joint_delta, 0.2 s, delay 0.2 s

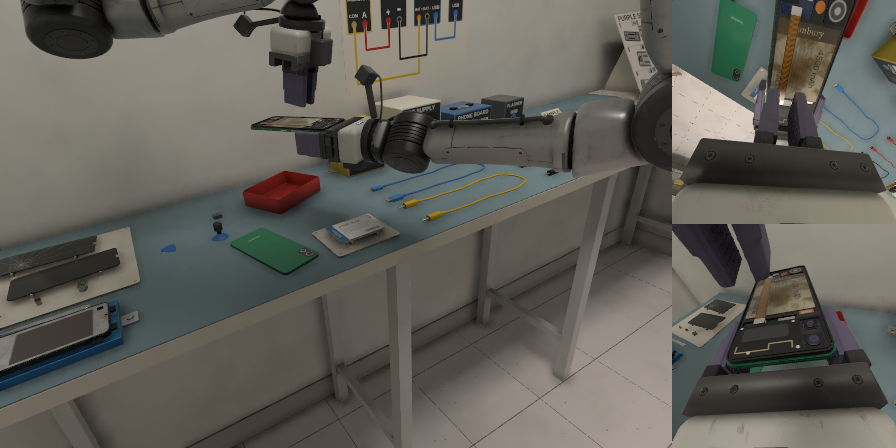R joints -14 18 -37 106 -38 8 44, 351 -10 1013, 71 70 0, 70 -71 -1, 74. L joints 58 17 -90 118 52 -105 143, 350 12 1085, 15 15 -98, 70 -71 0, 14. Torso joints 574. Base. Camera -333 115 1193, 87 -18 -45, -25 -96 -9

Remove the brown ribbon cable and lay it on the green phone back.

R500499501500500502499486 L482502484477471525488500 B500500500
